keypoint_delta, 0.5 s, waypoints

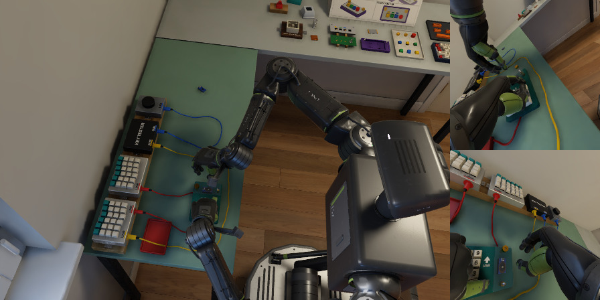R -22 1071 603, -2 100 1, -82 -3 57, 21, tips 15 29 124, 24 64 126, 6 65 125, -10 40 66, -21 39 59. L -2 1128 469, 1 99 11, -5 11 -99, 0, tips 33 -78 94, 29 -111 121, 6 -40 64, -10 -38 59, -22 -38 55. Base. Camera 1140, 4 84 55, 100 -4 0

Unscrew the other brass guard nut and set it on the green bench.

R477501474485501485533500527t500500500i500500500m500500500r500500500l500500500 L500510503499501487499503487t500499500i498514504r500500500l500500500
